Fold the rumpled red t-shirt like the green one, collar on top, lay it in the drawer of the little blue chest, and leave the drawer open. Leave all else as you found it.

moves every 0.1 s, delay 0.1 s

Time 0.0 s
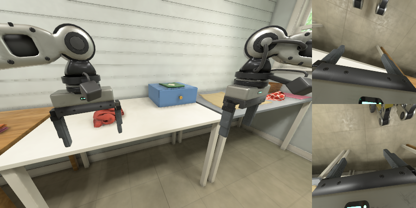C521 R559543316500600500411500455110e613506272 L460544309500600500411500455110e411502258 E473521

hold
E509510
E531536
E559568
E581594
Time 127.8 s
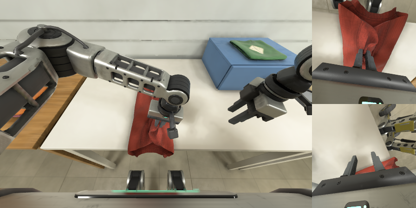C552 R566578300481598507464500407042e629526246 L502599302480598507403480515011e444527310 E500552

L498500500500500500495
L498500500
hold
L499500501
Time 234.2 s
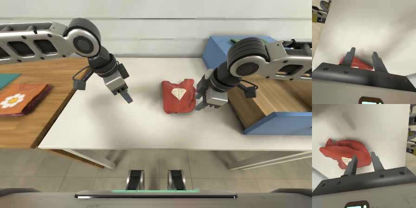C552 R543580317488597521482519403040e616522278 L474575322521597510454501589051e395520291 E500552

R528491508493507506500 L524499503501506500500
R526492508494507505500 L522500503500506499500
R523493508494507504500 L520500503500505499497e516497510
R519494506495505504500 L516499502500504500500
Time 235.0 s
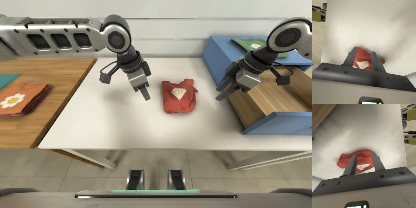C552 R561574322477597508464500407043e623522265 L490574324523597507467500594044e408518300 E500552

R499501506 L502502506501502499500
R498502512501498500500 L505504512
R497504516501497500500 L507505516501503499500
R496504518501496500500 L508505518501504499500
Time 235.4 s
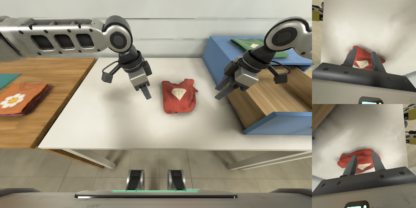C552 R561574325477597509465500406043e622522267 L491575326524597508469500595044e409519301 E500552

R495504521501496500500 L509506521502504499500
R495505524501496500500 L510508524502504499500
R495505526501495499500e487497520 L512508526502504499500
R495506527501494499500 L512508527502505498500
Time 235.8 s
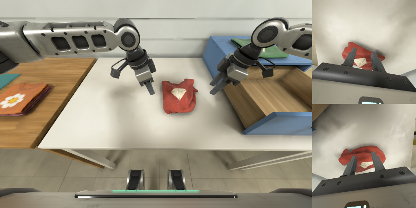C552 R559576334477597509471501404043e618523274 L495578335526596508475498597044e414522304 E500552

R494505528501495500500 L512509527502505498500
R494506528501495500503 L513509528502505499500e521504507
R494506528502494500500 L514508529502505499500
R494506529502494500500 L513508530503505498500
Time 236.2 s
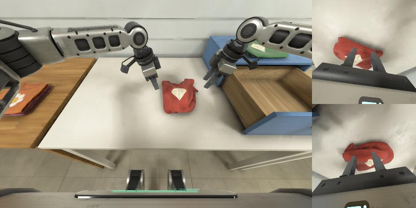C552 R557579346477597507479503402046e611522283 L501581347528596508482497598044e423525307 E500552

R494505528502495500500 L512509528503505498500
R494505527501495500500e480501518 L512508527502505499500
R495505526501495500500e480500516 L512507526502505499500
R495506524502496499500 L511507525502505498500
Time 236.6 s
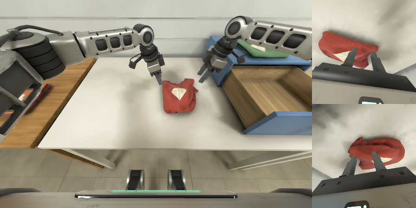C552 R554581358476597507488504401046e603524292 L506585359531595509490494599044e434529309 E500552

R496505522502496499500 L510507522502504498500
R496503520501496500500 L509506520502503499500
R497503517501497500500 L507505516502502500500
R497503513501498500500 L505504513502502500500
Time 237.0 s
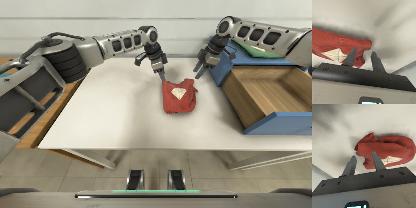C552 R552583368476597507494506400046e594525298 L511588369534594509496492600044e446532310 E500552

R498501507 L503502507
hold
R500500500
hold
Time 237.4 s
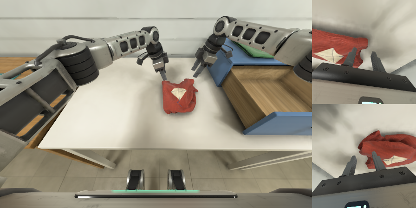C552 R551584372476597507496507400046e591526300 L513589373534594510498490600044e451533309 E500552

L500501501
R500504500499499499500 L500504501
R501509501498499499500 L500507501
R501514501497499499500 L499511502
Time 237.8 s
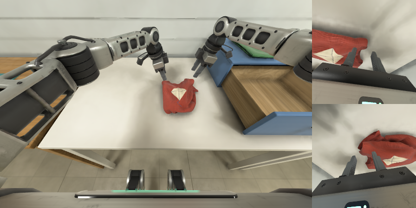C552 R551584372476597507497506400046e590527300 L513590373534594510498490599044e451534309 E500552

R501516501496499499500 L499513502
R500518502496500499500 L500515502
R500519502496500499497 L500516502
R501519501496499499500 L500516502
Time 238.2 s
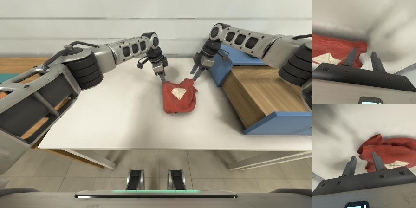C552 R552591372477597502498501400046e585530303 L512595374534594510498490599044e453537309 E500552

R501516501497499499500 L499514502
R501514501498499499500 L499512502
R501511502498499499500 L500509501
R500506501
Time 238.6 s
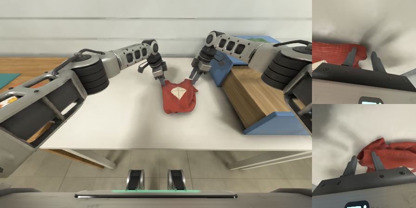C552 R552598373479598496499496400043e579534305 L512602374534594510498490600044e457540308 E500552

hold
hold
hold
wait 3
R500500499500500500494 L500501499500500500492
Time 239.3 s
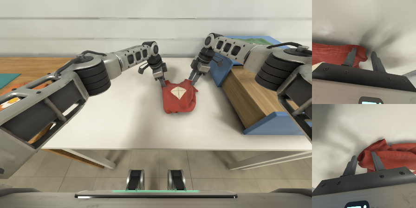C552 R552600373479598495499495400043e577535306 L512603374534594510498490599044e457540308 E500552

R500500497500500500487 L500501498500500500486
R500500497 L500501497
R500501497500500500494 L500501497500500500494
R499501497 L500501497
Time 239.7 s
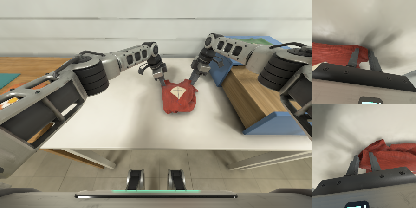C552 R552600372479598495499495400030e579535305 L512603374534594510498490599030e455541308 E500552

R500500496500500500495 L500500497500500500495
R500500496 L500500496
R500500497500500500493 L500500497500500500493
R500500497 L500501497
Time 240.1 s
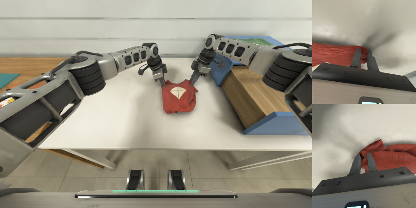C552 R552600371479598495499495400019e581535304 L512603372534594510498490599019e453541308 E500552

R500500497500500500496e504496499 L500501497500500500496
R500500497 L500501496
R499500497500500500495 L500501496500500500495
R500501497 L500501497
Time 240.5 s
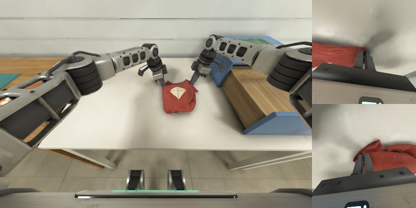C552 R552600369479598496499495400007e583534303 L512603371534593510498490599007e450541308 E500552

R500501497 L499501497
Le498497501
hold
hold
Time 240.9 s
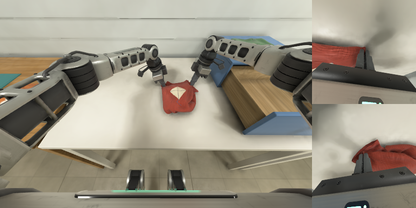C552 R552601368479598496499495400002e584534303 L512603370534593510498490599004e448541309 E500552

hold
hold
R500494499501501501500 L500493499
R500487498503501502500 L500485498
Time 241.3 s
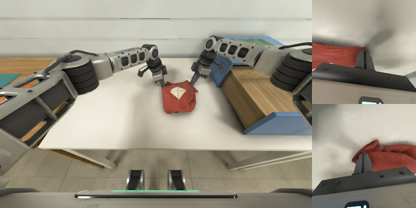C552 R552601368479598496499495400002e584534303 L512603370534593510498490599004e449540309 E500552

R501482498505501502500 L499479497500500501500
R501480497505501503500 L499476496
R501478495505501503500 L500475494501500501500
R500478492506502503500 L500476492502500501500
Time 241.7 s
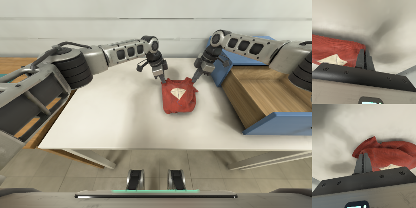C552 R552593367476597503498502400002e591531300 L512594368533594510498490599004e446536309 E500552

R500477490507502502500 L500476490503499501500e485482501
R500477489507502503500 L499475488503499500500
R500477489507502503500e521489483 L499476488504499500500
R500479489506502502500e518489484 L500478489504499501500
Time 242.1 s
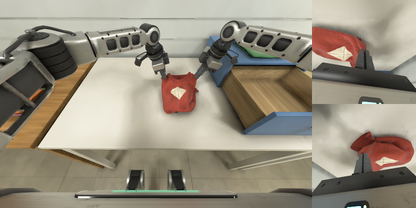C552 R552582363472595514494513401002e601527293 L511583363532594515497485599004e439529310 E500552

R500483491505501502500e513492488 L500481490503499501500
R500487493504501502500 L500486492502499500500
R500492496 L500492496
L500497499
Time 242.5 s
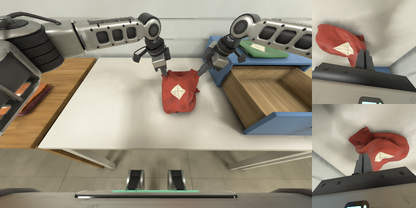C552 R552576359470593521492520402002e608523287 L511576360531593520496480598004e434524309 E500552

hold
hold
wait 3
R500499500501500500500 L500498500
R499492496 L500492496501499500500
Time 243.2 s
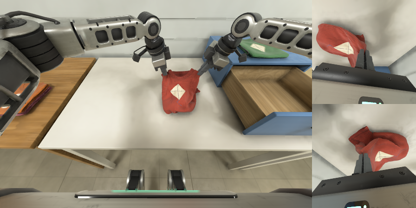C552 R552575359470593521492519402002e608523287 L511576360531593520496481598004e434523309 E500552

R499484491502501500500 L500484491503499501500
R499476487503501499500 L499476487503499501500
R499472485504501499500 L500472485503499501500
R498469484504501499500 L500469485504499500500
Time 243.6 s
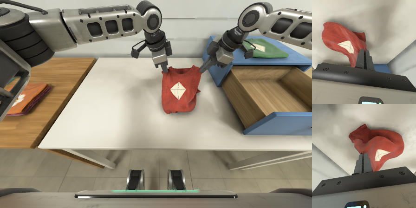C552 R552567355471592525491523403002e610521284 L511568355530592524494477597004e432519308 E500552

R498467485504502500500 L500467485505499500500e493478495
R498467487504502500500 L500467487505498501500e495477494
R499468490504501499500 L499468490504498501500e498479495
R499469496505501499500 L500469496504499501500
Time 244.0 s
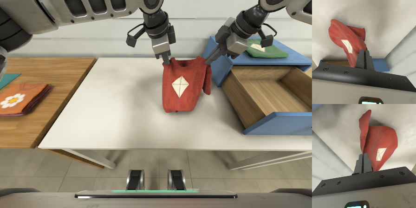C552 R551553348472591532489530405002e614517279 L511554349528591531493470595004e429510306 E500552

R499470501505501499500 L500470501504499500500
R500471504505501500500 L501471503505499500500
R500471504504502500500e497487499 L500470504505498500500
R500470504505502499500 L500470505505498501500
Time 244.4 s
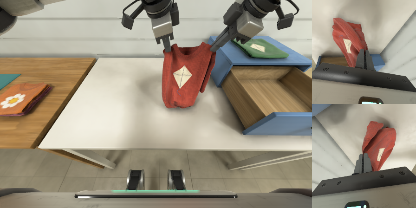C552 R551540349474588539487536408002e614512278 L511541349528589537491464593004e429504305 E500552

R500469505505501499500 L500470505505499501500
R500470506505501500500 L500470505505499500500e504484494
R500471506505502500500 L500470505505498500500
R500471505505502499500 L500470506506498500500
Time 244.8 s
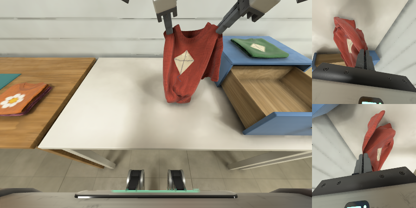C552 R551527351475586545486543411002e612507278 L511527352526586544489457590004e431497302 E500552

R500471506506501499500 L500471506506499500500
R500471508506501499500 L500472508505499500500
R500471510505502500500e492486502 L501471510505498501500
R500470511505502500500 L501470511506498501500
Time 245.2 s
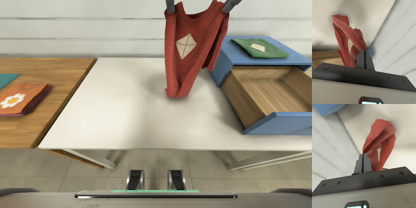C552 R551514354478582552484550415002e609503280 L511514355525582551487451586004e434492300 E500552

R501469512506502499500 L500469512507498500500
R500469513506502499500 L499469513506498500500
R500469514506501500500 L500469514506499500500e514487493
R500470514506501500500 L501470514506499500500
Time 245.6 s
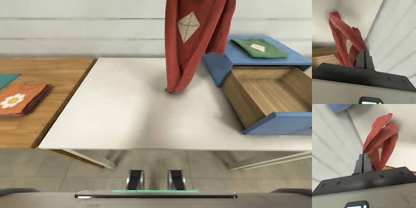C552 R551501359480578559483557420002e605497281 L511501360523578558486443581004e439487298 E500552

R500471513506502499500 L501471513506498501500
R500474512506502499500 L500474513505498501500
R501477511505501500500 L500477511505499500500
R500480510504501500500 L500480510504499500500
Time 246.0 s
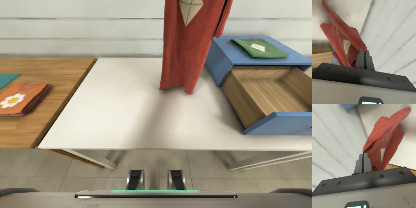C552 R551489365482573566482563425002e599492284 L511489366521573565484437576004e446483295 E500552

R500484508503501500500e491490500 L500484508504499500500
R500491504502501500500 L500491504
hold
hold
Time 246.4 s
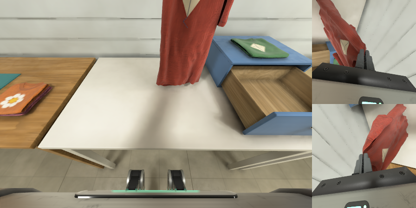C552 R551483368482571569481566427002e595488284 L511483368520571568484434573004e450481294 E500552

hold
hold
hold
hold
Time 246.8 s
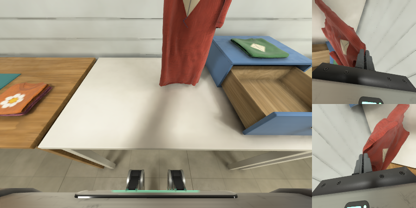C552 R551483368482571569481566427002e595488284 L511484368520571568484434573004e450481294 E500552

hold
hold
hold
hold
